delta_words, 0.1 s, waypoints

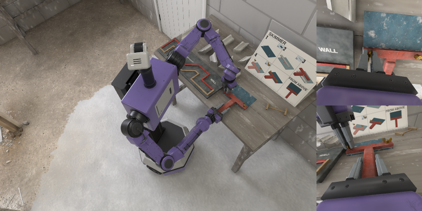R 242 1399 731, 77 17 62, 63 0 -78, 37. L 270 1377 850, 0 100 0, 54 0 -84, 14. Base. Camera 2266, -13 87 48, 99 14 0

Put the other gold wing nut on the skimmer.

R up 1 away 1 tipaway 0 close 37 L left 1 cw 1 open 30 B500500500
